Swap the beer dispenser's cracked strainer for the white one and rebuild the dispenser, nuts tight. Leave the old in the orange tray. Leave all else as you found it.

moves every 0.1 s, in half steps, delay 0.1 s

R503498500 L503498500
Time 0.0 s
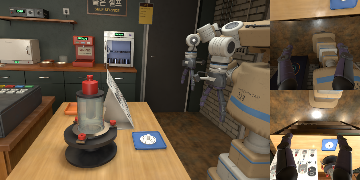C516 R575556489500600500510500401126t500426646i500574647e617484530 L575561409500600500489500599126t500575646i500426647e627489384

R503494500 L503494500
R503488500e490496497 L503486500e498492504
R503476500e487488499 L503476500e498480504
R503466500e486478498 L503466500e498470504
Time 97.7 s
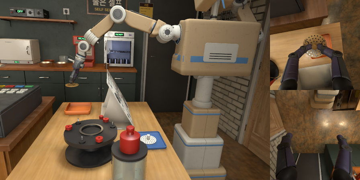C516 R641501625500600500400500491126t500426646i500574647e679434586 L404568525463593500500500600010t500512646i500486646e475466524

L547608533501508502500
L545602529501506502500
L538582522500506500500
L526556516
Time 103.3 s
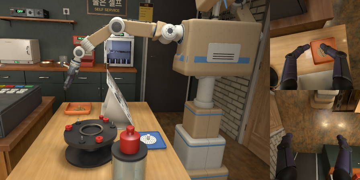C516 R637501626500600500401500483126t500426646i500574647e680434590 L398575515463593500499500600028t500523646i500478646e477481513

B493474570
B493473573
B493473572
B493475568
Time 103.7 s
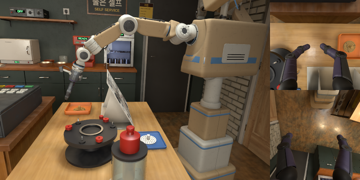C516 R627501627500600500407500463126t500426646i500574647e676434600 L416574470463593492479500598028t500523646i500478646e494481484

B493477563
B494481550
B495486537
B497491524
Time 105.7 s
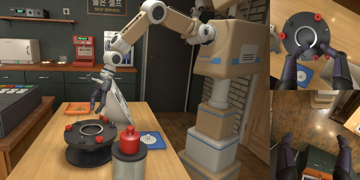C516 R617501626500600500417500444126t500426646i500574647e670434610 L461574435470592476437499577028t500523646i500478646e520467459

L628528547500444497500
L626534536500444497500
L627544528500444497500
L624550520500446497500
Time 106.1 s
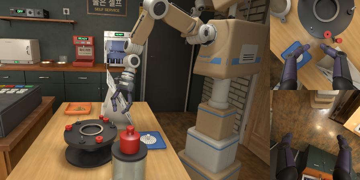C516 R617501626500600500417500444126t500426646i500574647e670434610 L488580445482593467411499546028t500523646i500478646e521464459

L623554512499448498500
L617556506500452500500
L590546500500464500500
L567534497500474497500
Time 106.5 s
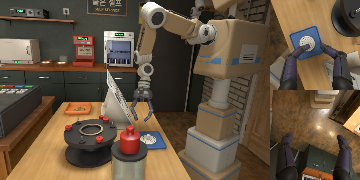C516 R617501626500600500417500444126t500426646i500574647e670434610 L513591448495593462401499511028t500523646i500478646e519474457

L535516498
L512502499500496500500
hold
hold
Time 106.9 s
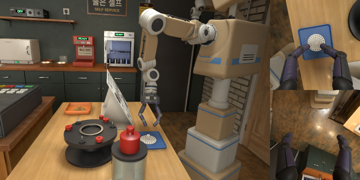C516 R617501626500600500417500444126t500426646i500574647e670434610 L522596447500593462400500499028t500523646i500478646e519479456

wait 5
L502498499
hold
hold
L503498500
hold
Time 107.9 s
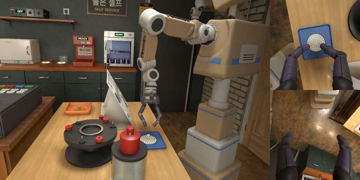C516 R617501626500600500417500444126t500426646i500574647e670434610 L522597447500593462400500499028t500523646i500478646e519479456

L502500499
L500518497
L499538496
L499550496
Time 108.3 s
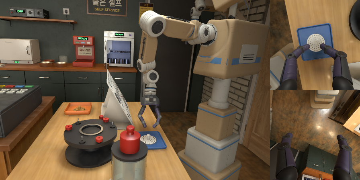C516 R617501626500600500417500444126t500426646i500574647e670434610 L521600447501593462400500499028t500523646i500478646e519481455

L499554496
L500544493
L501528492
L504512495
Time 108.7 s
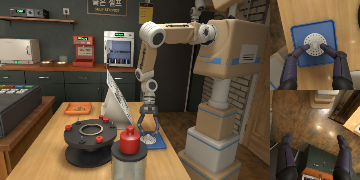C516 R617501626500600500417500444126t500426646i500574647e670434610 L521610446501593462400500498028t500523646i500478646e520493453

hold
hold
hold
Lt500495500i500504500
hold
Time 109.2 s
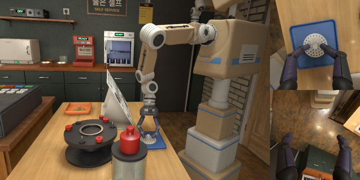C516 R617501626500600500417500444126t500426646i500574647e670434610 L521612446500593462400500499028t500523646i500478646e520495453

Lt500495500
Lt500495500i500504500
Lt500495500i500504500
Lt500495500i500504500
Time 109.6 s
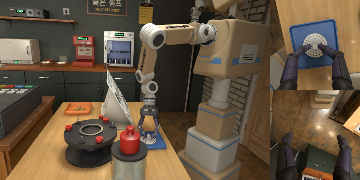C516 R617501626500600500417500444126t500426646i500574647e670434610 L521612446500593462400500499017t500516646i500483646e520494453

Lt500495500i500504500
Lt500498499i500503499
Lt500493497i500511496
Lt500489494i500518492
L502488499t500488494i500519492
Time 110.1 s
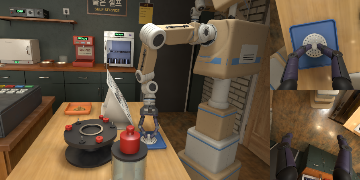C516 R617501626500600500417500444126t500426646i500574647e670434610 L521612446500593462400500499012t500513646i500485646e520494453

L502474499t500487494i500519492
L502456499t500488495
L500438497
L488422494
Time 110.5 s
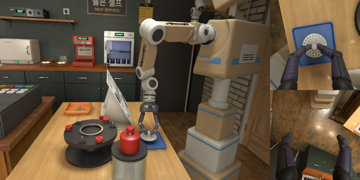C516 R617501626500600500417500444126t500426646i500574647e670434610 L521605446500593462400500499010t500512645i500485646e519490454

L472418488
L452410480
L433402471
L420402466500504500500
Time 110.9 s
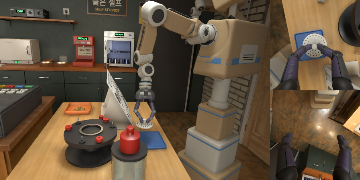C516 R617501626500600500417500444126t500426646i500574647e670434610 L513587443500593462400500499010t500512645i500485646e520471458

L412408462502512499500
L405422459502532499500
L399440456500558500500
L391460452500576503500
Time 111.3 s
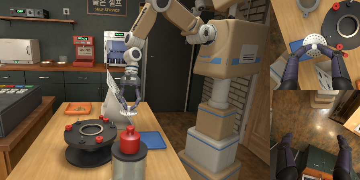C516 R617501626500600500417500444126t500426646i500574647e670434610 L492570435495593464401500515010t500512645i500485646e524456461

L390486450500584503500
L392512451501584502500
L401536452501580502500
L419548461500566503500
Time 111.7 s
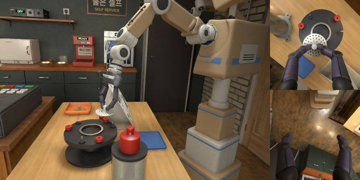C516 R617501626500600500417500444126t500426646i500574647e670434610 L468569425476593474427500568010t500512645i500485646e523460459

L450548477498542504500
L475546488500524503500
L494548495
L503538498
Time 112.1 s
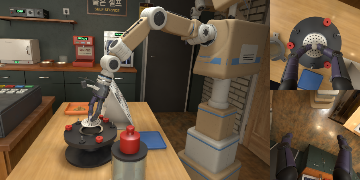C516 R617501626500600500417500444126t500426646i500574647e670434610 L457579421469593481449500586010t500512645i500485646e520476455

hold
L504502499500500503500
hold
hold
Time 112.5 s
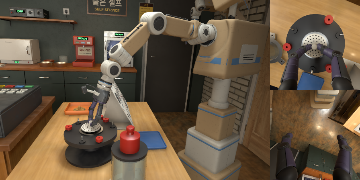C516 R617501626500600500417500444126t500426646i500574647e670434610 L457584421468593481449500586010t500512645i500485646e520481454

hold
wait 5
L503500500
L504504502498498501500
L504508502
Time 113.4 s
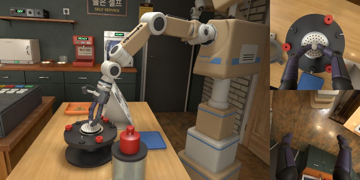C516 R617501626500600500417500444126t500426646i500574647e670434610 L457584421468593481449500586010t500512645i500485646e520481454

L504508499
L504508499
L504508499
L504506499
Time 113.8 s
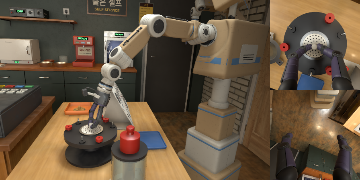C516 R617501626500600500417500444126t500426646i500574647e670434610 L457587421468593481448500586010t500512645i500485646e520483454

L504506499
hold
hold
L503496500
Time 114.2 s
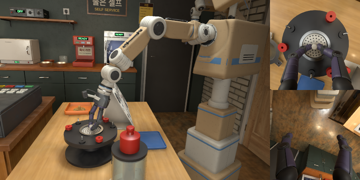C516 R617501626500600500417500444126t500426646i500574647e670434610 L457589421468593480448500586010t500512646i500485646e520485454

hold
Lt500490496i500515494
Lt500496499i500506498
Lt500501500i500499500
Lt500503500i500497500
Lt500505500i500495500
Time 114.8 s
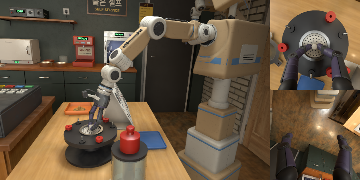C516 R617501626500600500417500444126t500426646i500574647e670434610 L457589421468593480448500586013t500514646i500484646e520485454

Lt500509500i500493500
Lt500507500i500495500
L504496499i500498500
hold
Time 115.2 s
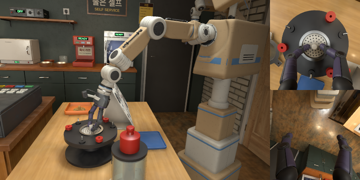C516 R617501626500600500417500444126t500426646i500574647e670434610 L457589421468593480448500586028t500522646i500478646e520485454

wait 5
L508468501t500511500i500489500
L510442503t500523500i500477500
L512434504t500533500i500467500
L512442504t500536500i500462500
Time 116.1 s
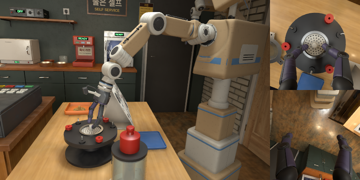C516 R617501626500600500417500444126t500426646i500574647e670434610 L458583421468593480449500586048t500533646i500469647e520479455

L511452502t500529500i500468500
L510458500i500480499
L510464498500498503500t500508499
L515472494498494504500
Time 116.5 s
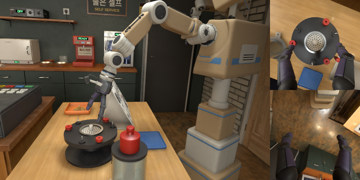C516 R617501626500600500417500444126t500426646i500574647e670434610 L460573422468593480448500586126t500572647i500428647e521469457

L524478488496490508500
L530484484492486510500
L539488475489480515500
L546492468485474518500
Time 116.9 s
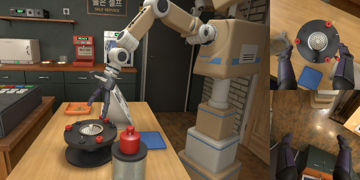C516 R617501626500600500417500444126t500426646i500574647e670434610 L464569420464590475443500582126t500575646i500426647e523463457

L552498463482470520500
L558502457479466519500
L562508456477464519500
L559512459475466517500
